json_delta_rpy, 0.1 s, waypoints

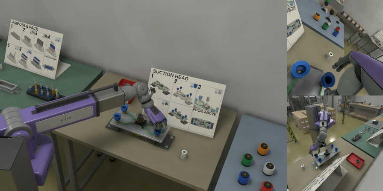R 320 -598 131, 0 0 -100, -59 -81 0, 53, tips 15 14 122, 24 82 123, 7 82 123, -8 32 78, -18 32 70. Camera -946 -579 1392, 77 4 -64, 7 -100 3

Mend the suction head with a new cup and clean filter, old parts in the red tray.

{"arm": {"position": {"x": 8.9, "y": 9.5, "z": 36.4}, "rotation": {"roll": 0.0, "pitch": 0.0, "yaw": -5.1}, "grip": 0.58, "thumb": {"thumb_x": 0.0, "thumb_y": -0.4, "thumb_z": -0.2}, "index": {"index_x": 0.0, "index_y": -0.7, "index_z": 0.0}, "middle": {"middle_x": 0.0, "middle_y": 0.3, "middle_z": 0.0}, "ring": {"ring_x": -0.1, "ring_y": -0.7, "ring_z": -0.9}, "little": {"little_x": 0.3, "little_y": 0.3, "little_z": 0.5}}}
